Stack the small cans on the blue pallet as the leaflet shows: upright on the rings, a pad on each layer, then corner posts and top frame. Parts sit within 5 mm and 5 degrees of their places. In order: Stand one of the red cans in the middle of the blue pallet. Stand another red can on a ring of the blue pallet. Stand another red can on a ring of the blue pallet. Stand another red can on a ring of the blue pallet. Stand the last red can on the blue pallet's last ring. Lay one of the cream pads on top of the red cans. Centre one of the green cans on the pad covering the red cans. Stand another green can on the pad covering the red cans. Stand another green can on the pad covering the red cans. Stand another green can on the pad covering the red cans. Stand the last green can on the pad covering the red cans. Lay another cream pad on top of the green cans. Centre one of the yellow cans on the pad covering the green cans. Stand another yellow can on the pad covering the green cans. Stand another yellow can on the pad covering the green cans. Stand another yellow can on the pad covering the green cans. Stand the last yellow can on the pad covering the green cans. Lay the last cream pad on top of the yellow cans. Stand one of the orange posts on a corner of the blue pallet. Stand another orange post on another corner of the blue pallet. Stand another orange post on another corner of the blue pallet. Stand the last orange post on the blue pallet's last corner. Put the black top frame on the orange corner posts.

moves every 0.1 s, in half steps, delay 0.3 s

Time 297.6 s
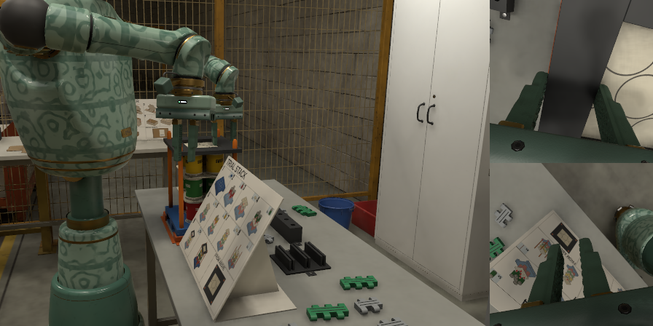C514 R472560481498599485402501521018e407495461 L485580619499600500405498470048e467518689

L497500500500500500507
hold
hold
L500490500
L500470500
L500450508
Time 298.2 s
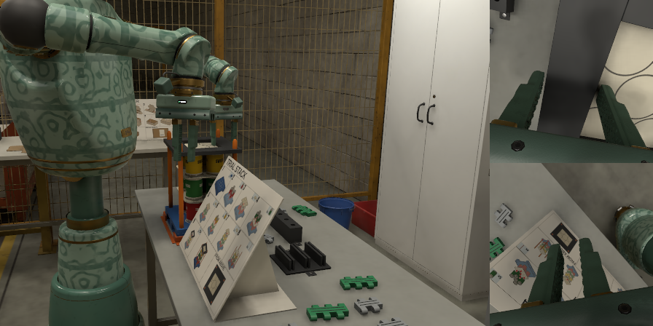C514 R472560481498599485402501521018e407495461 L485580618499600500405499470055e467518689

L499438525
L498436548500496500500
L495446575500490500500
L494462592500484500500
L495480602501480501500
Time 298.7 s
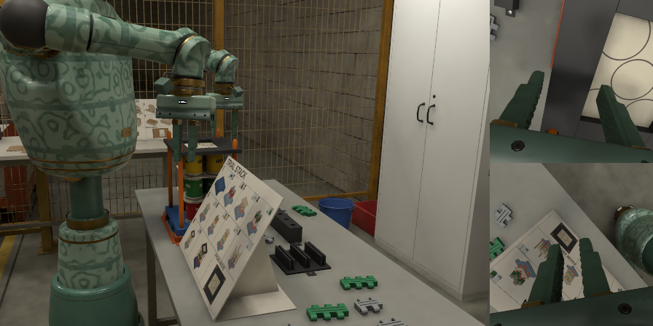C514 R472560481498599485402501521018e407495461 L485570621499600500405499470055e467513692

L496498603500476503540
L496510603500474500540
L495518602500476500538
L493522603501476501500
L495522599501478501500
